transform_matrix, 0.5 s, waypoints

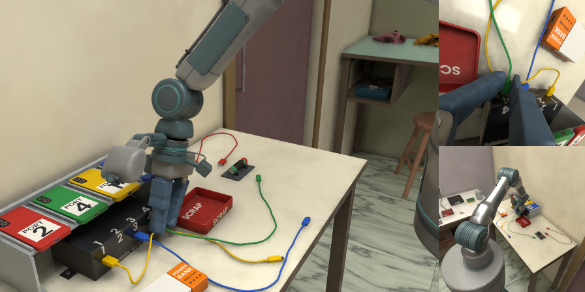R 492 514 40, -6 32 -94, -18 93 33, 14. Camera -64 947 526, 61 -67 -41, -74 -67 -1
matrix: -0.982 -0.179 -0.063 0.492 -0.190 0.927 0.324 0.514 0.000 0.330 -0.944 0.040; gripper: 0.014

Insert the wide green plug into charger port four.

matrix: -0.982 -0.180 -0.056 0.503 -0.188 0.926 0.328 0.515 -0.007 0.332 -0.943 0.040; gripper: 0.009
